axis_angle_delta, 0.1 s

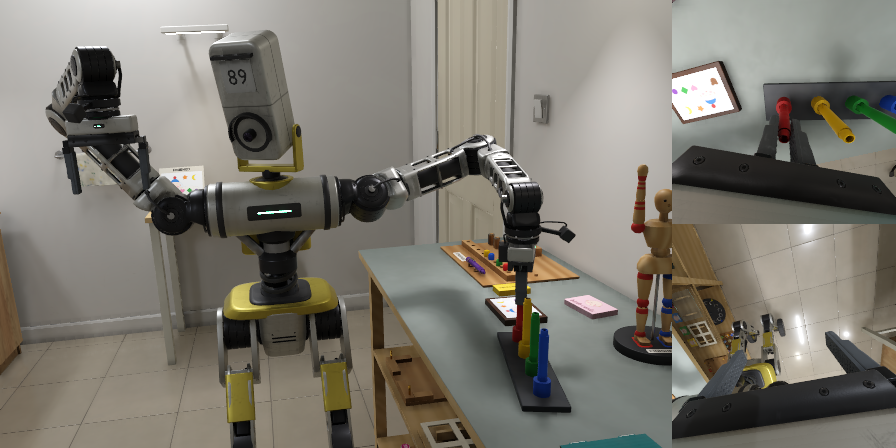R 282 -289 398, 0 0 -100, 0 -100 0, 110. L 297 489 109, 0 1 -100, 87 -48 -1, 16. Base. Camera 1336 -9 559, -96 11 -24, 13 99 -5

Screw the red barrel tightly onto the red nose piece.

right position: 0.0 0.0 0.0
left position: 0.0 0.0 0.0; rotation: -0.02 0.02 -1.00 23.1; gripper: 0.7
base: 0.0 0.0 0.0
